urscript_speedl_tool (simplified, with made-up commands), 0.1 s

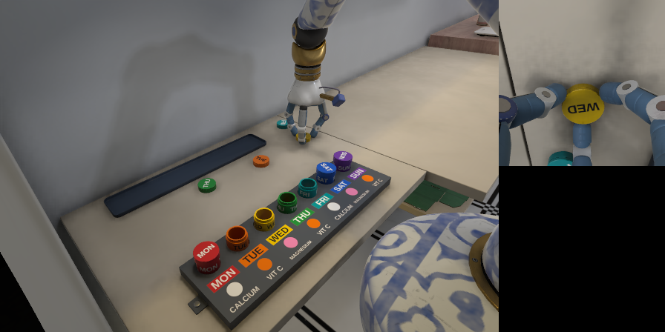R 123 379 705, 0 100 0, -97 0 -23, 35, tips 0 -24 147, 23 13 147, -23 14 147. Base. Camera 395, -3 56 83, 100 5 0

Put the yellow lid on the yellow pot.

speedl(in_tool([0.000, 0.001, -0.006, 0.00, 0.00, 0.00]), a=5)
rq_move(220)
set_thumb([0.000, 0.019, -0.025])
set_index([-0.041, -0.026, -0.031])
set_middle([0.035, -0.017, -0.021])
set_base([0.000, 0.000, 0.00])
